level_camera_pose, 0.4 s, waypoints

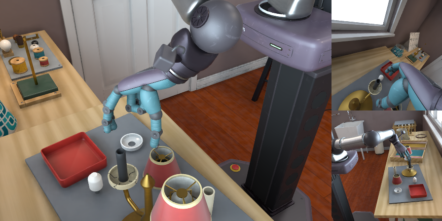R -60 383 443, -13 96 -25, -88 0 47, 78, tips 15 0 125, 24 94 126, 6 93 125, -10 40 66, -22 39 59. Base. Camera 608, 0 60 80, 100 0 0
R485596361487596475412500547078t500500500i500500500m500500500r500500500l500500500 B500500500

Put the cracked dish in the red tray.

R481596360487596476412500547078i500500499l501501499 B499500500
